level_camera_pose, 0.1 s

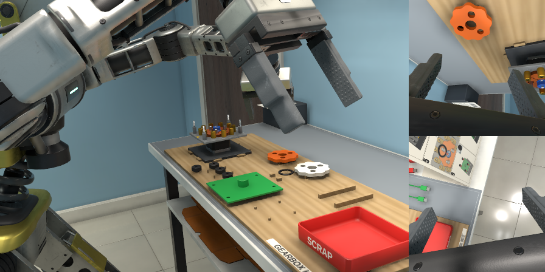R 108 89 403, 40 83 -38, -68 0 -73, 110. L 144 234 997, 15 86 49, -97 2 26, 86. Base. Camera 378, -2 27 96, 100 8 0
R527522351540583462432500427110 L536558499515586549403502526086 B500500500

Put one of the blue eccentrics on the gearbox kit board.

L527559508500592539400501497086
